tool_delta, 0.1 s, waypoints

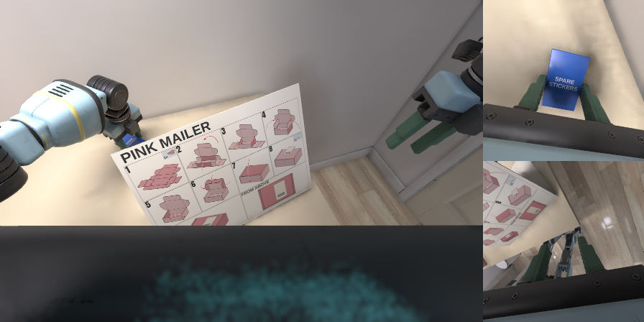R 290 325 257, -27 96 -1, 96 27 1, 45. L -358 598 482, -12 99 6, 45 0 89, 54. Base. Head 0 56. Camera 1413, 0 83 56, 100 0 0

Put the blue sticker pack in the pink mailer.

R500500500499500500500 L503500476500500500497 B500499500 E501500
